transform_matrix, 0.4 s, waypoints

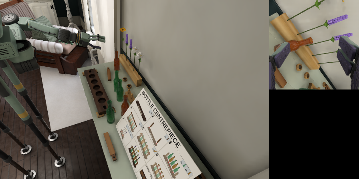R 706 30 235, 91 -25 -34, 19 -49 85, 89. Base. Camera 338 -933 781, 42 58 -70, 84 -53 6
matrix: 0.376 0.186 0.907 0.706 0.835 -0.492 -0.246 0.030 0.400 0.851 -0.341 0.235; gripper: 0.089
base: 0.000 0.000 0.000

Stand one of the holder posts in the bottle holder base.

matrix: 0.464 0.601 0.651 0.714 0.861 -0.479 -0.171 -0.018 0.209 0.640 -0.739 0.194; gripper: 0.039
